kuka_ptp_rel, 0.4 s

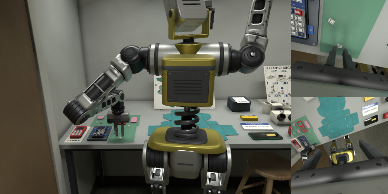R joints 152 16 -111 83 -32 100 -119, 338 -47 554, 0 0 -100, 0 -100 0, 110. L joints -44 39 14 133 38 -88 25, 186 341 33, 0 0 -100, 14 -99 0, 20. Torso joints 471. Base. Camera -869 4 589, 94 17 -31, 17 -98 -3

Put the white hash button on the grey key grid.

L: PTP_REL {A1 0.64, A2 -0.25, A3 -2.63, A4 -2.67, A5 -1.78, A6 2.61, A7 -1.55}
